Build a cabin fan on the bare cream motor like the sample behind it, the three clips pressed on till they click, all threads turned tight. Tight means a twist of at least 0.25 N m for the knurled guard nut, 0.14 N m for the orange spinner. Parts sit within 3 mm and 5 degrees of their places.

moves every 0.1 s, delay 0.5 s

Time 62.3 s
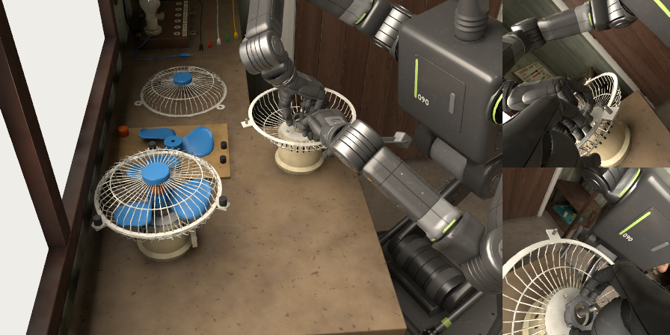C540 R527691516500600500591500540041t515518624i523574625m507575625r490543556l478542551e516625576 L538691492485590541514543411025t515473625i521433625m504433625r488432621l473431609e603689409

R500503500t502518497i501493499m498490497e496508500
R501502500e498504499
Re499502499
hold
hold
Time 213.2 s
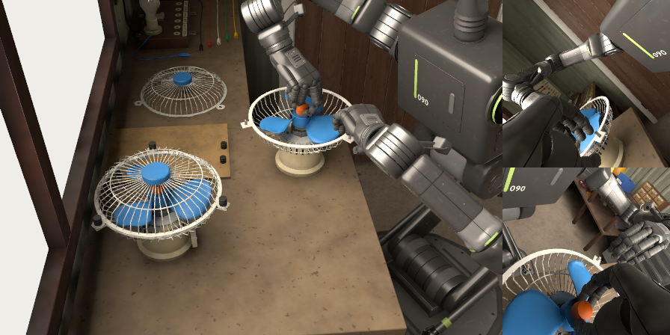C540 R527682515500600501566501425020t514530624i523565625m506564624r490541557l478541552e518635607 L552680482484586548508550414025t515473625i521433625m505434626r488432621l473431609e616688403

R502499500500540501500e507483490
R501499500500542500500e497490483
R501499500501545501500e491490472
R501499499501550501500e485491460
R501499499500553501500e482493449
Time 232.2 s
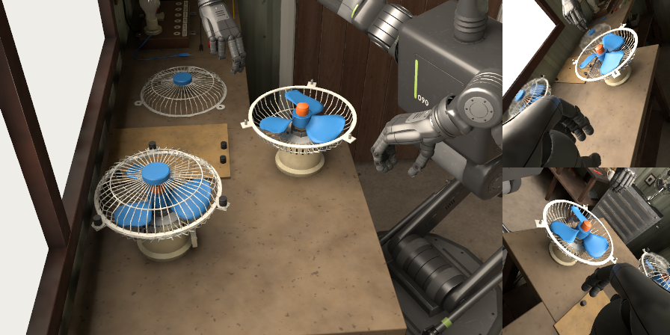C540 R484678559500600500546500411064t514507625i524587626m506586626r490540566l479539560e526646627 L567669446499600501580502440025t515473625i521433625m505434626r488432621l473431609e640664396

R467526533501510501500
R473528528501509501500
R483524518501506501500
R492516509500504501500
R498507502
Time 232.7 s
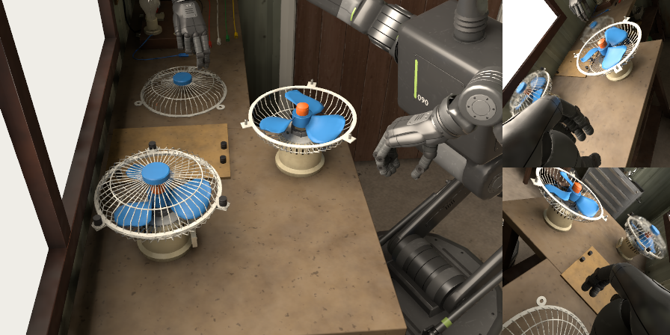C540 R464687580500600500528499404064t514507625i524587626m506586626r490540566l479539560e525650627 L567669445500600500582499443025t515473625i521433625m505434626r488432621l473431609e641663396

hold
hold
hold
hold
hold
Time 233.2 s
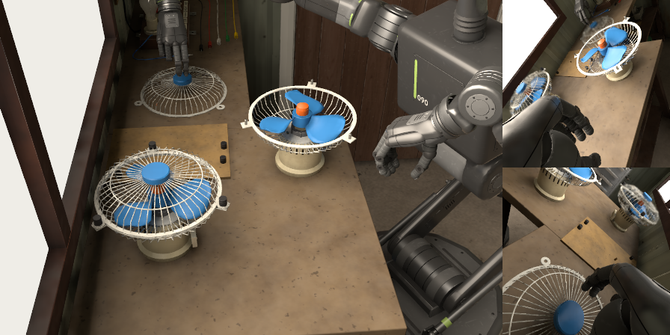C540 R452700592500600500516500401064t514507625i524587626m506586626r490540566l479539560e520654622 L567669445500600500582499442025t515473625i521433625m505434626r488432621l473431609e640663396

R502498499
hold
R502498499
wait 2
R502500500
R502507500
R502514500500499499500
R501518499
R501517499
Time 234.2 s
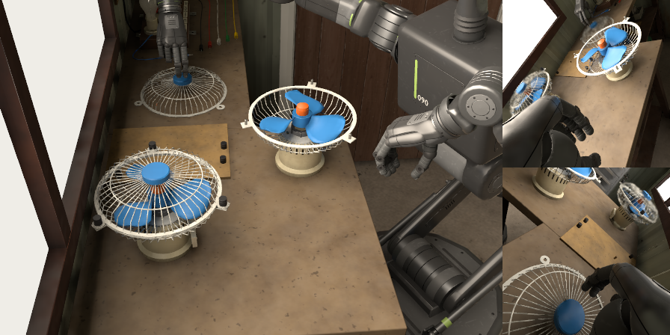C540 R452700592499600500515500401064t514507625i524587626m506586626r490540566l479539560e521654622 L567669445500600500582499442025t515473625i521433625m505434626r488432621l473431609e640663396

R501510499
R502503500
hold
hold
hold
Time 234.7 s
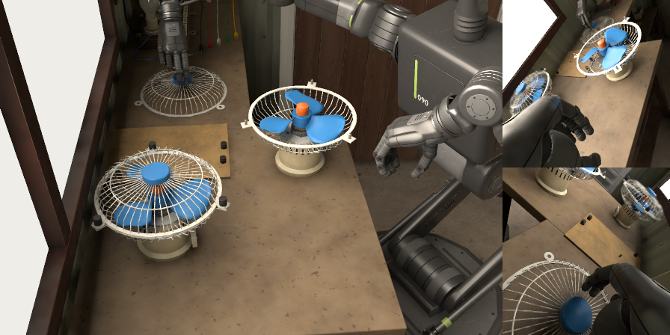C540 R452706592500600500516500401064t514507625i524587626m506586626r490540566l479539560e520656622 L567669445500600500582499442025t515473625i521433625m505434626r488432621l473431609e640663396

Rt501504500i500497500m500495500
hold
Ri500497500m500495500
Rt500504500i500496500m500495500
Rt500504500m500495500
Ri500496500m500495500
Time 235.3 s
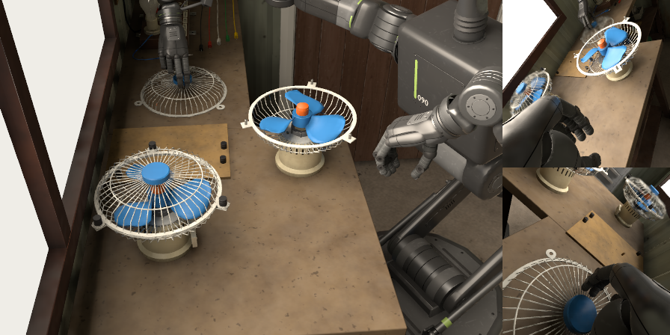C540 R452708592500600500516500401064t514507625i524587626m506586626r490540566l479539560e520657623 L567669445500600500582499442025t515473625i521433625m505434626r488432621l473431609e640663396

Rt500504500i500495500m500494500
Rt500504500i500495500m500500499
Rt500499500i500494500
Ri500493500
Rt500504499i500497499m500497499
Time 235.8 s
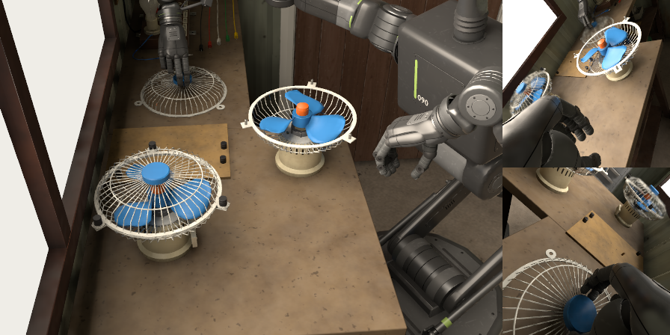C540 R452708592500600500516500401051t515514625i524581626m506578626r490540566l479539560e520657623 L567669445500600500582499442025t515473625i521433625m505434626r488432621l473431609e640663396

Rt501515498i499495499m500493499r500501498l500500498
Rt501524496i499492498m500490498r500500497
Rt502524496i499490498m500490498l500500497
R501494500i499489498m500489498r500500497
R501487499r500500497l501501498
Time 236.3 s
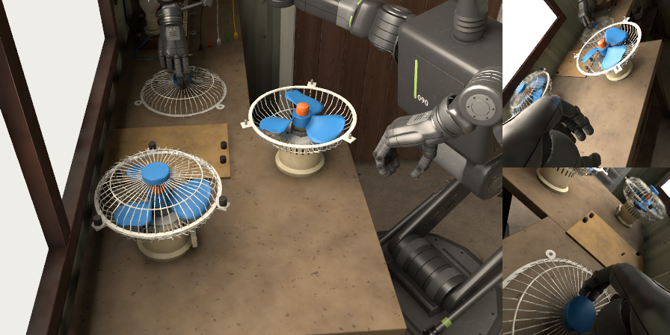C540 R452708592500600500516500401049t515512625i524574626m506577625r490540566l479539560e520657623 L567669445500600500582499442025t515473625i521433625m505434626r488432621l473431609e640663396

R503476497l501501498
R506465495500501500500r500500497l501501498
R512458489500502500500
R520454481500502500500r500501497l500500498
R527456474500502500500e513488514
R531459470500502500500m500489497l500500498e514490514
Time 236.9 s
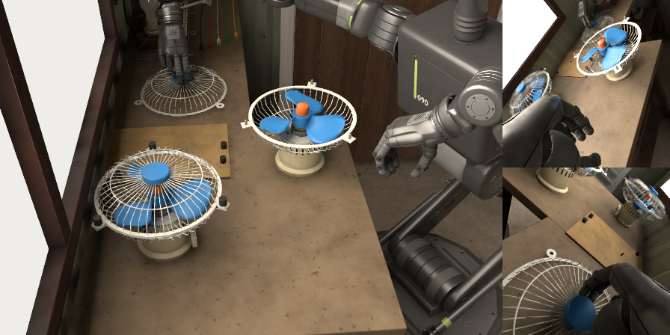C540 R452707592500600500516500401044t515516625i524575626m506576625r490540561l479540556e520657623 L567669445500600500582499442025t515473625i521433625m505434626r488432621l473431609e640663396

R534464466500502500500e514493513
R537470464500502500500r499501499l500501499e511496511
R538473463e509496508
R538475462500502500500
R539478461r500501499l500501499
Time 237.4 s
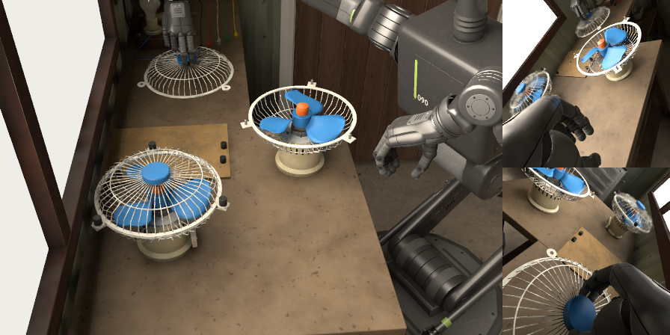C540 R459688585500600500513500401044t516516625i524574626m506576625r490541558l479540553e525652627 L567669445500600500582499442025t515473625i521433625m505434626r488432621l473431609e641663396

R540480460499502500500 L501499500
R540482461499502499500
R540484460499502499500e500489496
R541485460500502500500e499484493
R541488459500502500500e498483491
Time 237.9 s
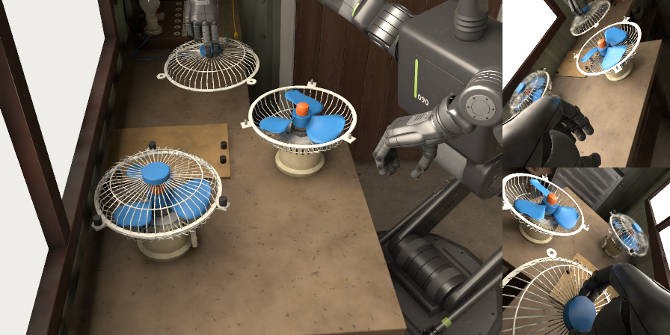C540 R476673567500600501510501400044t516516625i524574626m507576625r490542557l478541552e530649632 L567669445501600500582499442025t515473625i521433625m505434626r488432621l473431609e641663396

R541489459e496483488
R542492459499502499500e497481487
R541494460e495480482
R542497459500502500500e491484479
R541501460500502500500e490485477
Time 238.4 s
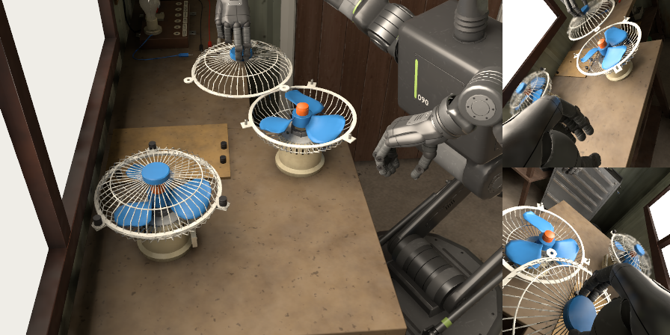C540 R496665547500600501506501400044t516516625i524574626m507576625r490542556l478542551e530644631 L567669445500600500582499442025t515473625i521433625m505434626r488432621l473431609e640663396

R537507464499502500500e493484478
R528510473
R517511485499501500500
R508509495m499488496r500501500
hold
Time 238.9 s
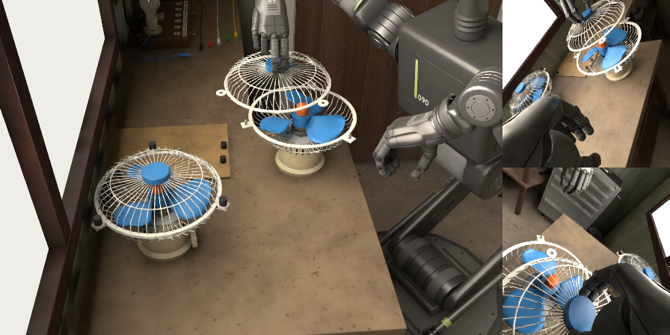C540 R516662526500600501503501400044t516516625i524574626m507576625r490542556l478542551e528635623 L567669445500600500582499442025t515473625i521433625m505434626r488432621l473431609e640663396

R500500501
hold
hold
hold
hold
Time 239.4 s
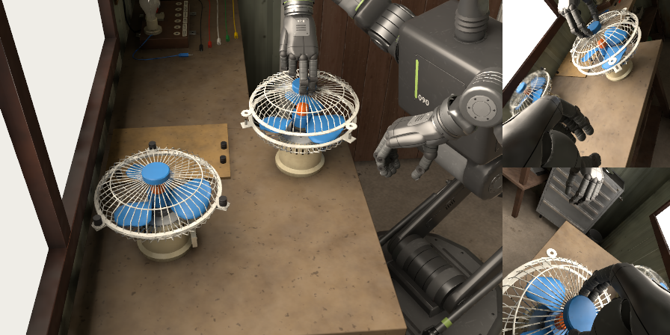C540 R528667514500600500501500400044t516516625i524574626m506575625r490542556l478542551e525630615 L567669445500600500582500442025t515473625i521433625m505434626r488432621l473431609e640663396

R500499501
R500499502
hold
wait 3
R501501500500499500500
R501504500500498501500
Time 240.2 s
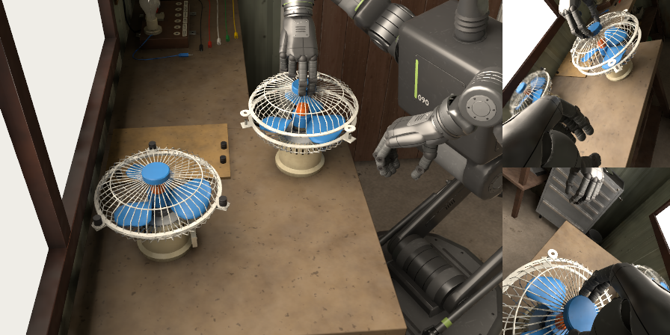C540 R528667514500600500501500400044t516516625i524574626m506575625r490543556l478542551e525630615 L567669445500600500582500442025t515473625i521433625m505434626r488432621l473431609e641663396

R501505500500498501500
R501505501500498501500t500523495
R501504501
R501502501
R501501501
R501501501
R501502501
